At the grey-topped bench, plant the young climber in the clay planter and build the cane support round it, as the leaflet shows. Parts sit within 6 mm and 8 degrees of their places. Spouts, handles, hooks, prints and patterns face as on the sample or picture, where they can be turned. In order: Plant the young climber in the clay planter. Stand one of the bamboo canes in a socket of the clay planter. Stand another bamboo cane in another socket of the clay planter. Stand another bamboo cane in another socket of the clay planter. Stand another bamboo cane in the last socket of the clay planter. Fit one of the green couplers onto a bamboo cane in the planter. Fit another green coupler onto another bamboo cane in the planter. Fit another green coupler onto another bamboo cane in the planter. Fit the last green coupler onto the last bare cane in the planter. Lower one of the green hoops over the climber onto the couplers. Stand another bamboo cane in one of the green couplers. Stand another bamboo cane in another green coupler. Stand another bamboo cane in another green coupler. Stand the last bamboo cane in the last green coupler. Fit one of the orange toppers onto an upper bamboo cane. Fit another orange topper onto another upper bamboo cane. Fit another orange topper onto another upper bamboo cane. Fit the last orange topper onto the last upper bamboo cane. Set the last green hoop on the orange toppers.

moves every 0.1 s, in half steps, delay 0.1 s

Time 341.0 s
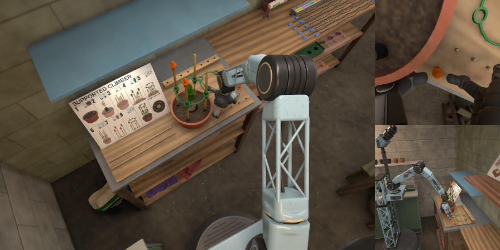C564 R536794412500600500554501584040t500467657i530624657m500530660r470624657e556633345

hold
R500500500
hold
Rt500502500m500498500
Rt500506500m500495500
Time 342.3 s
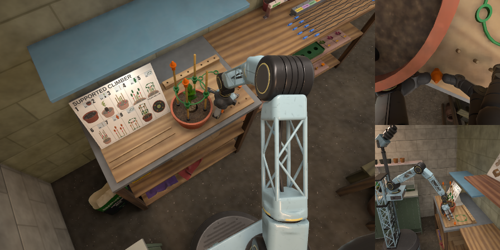C564 R536795412500600500554500584022t500475658i530624657m500520660r470624657e556633345

R500498500i500496504r500496504
R500484500t500503498i500494505m500494497r500494505
R502468502i500497503
R505456507500502500500t500504498i500498501m500494497
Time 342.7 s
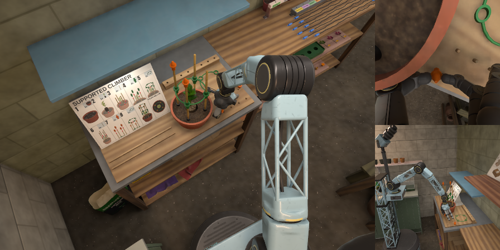C564 R536794412500600500554500584020t500475658i530621660m500518660r470621660e556632345

R508452515t500505498i500497502m500493497r500497503
R512438524500504500500i500496503m500492497r500496503
R517418532498506500500t500506497i500495504m500491496e519468479
R515402534500506500500t500507497i500495504m500490496r500500499e520464475
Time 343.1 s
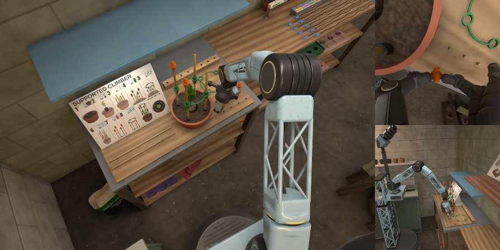C564 R538781416500600500557500582019t500475658i530616664m500518660r470614666e559624340

R513400532500506500500
R505398530500506500500t500508497i500497502m500489495r500506495
R500394528500506500500t500508496m500488494r500505496
R495394523500506500500t500509495i500498501m500487493
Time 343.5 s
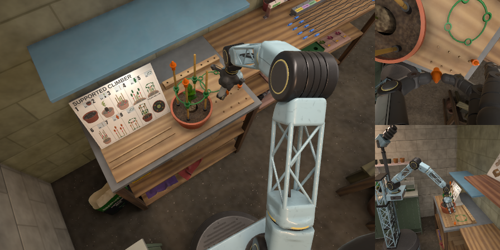C564 R540759423499600500560500580019t500475658i530611668m500518661r470611668e560616333

R491394520498506500500i500498501m500486493r500504497
R484394517498508500500t500510495i500497502m500485492
R478396514500508500500i500496502m500484492e494470475
R471398510500506500500t500511494i500496502r500503498
